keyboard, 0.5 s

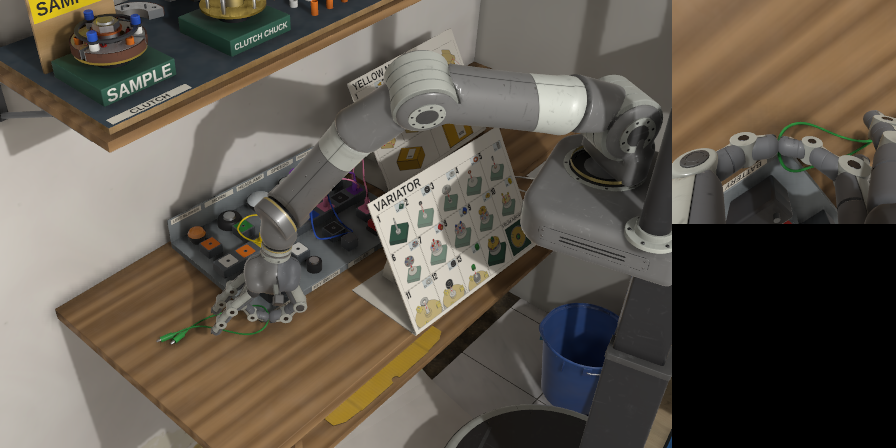R -156 1218 1204, -17 98 -4, -98 -17 -11, 0, tips 0 -18 158, 30 100 174, 0 3 160, -30 100 174. Base. Camera 2116, -1 63 78, 100 1 0

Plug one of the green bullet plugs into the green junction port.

> a1 s1 i1 l5 z30 thumb 0 -7 0 index 0 15 -10 middle 0 15 1 ring 0 15 -11
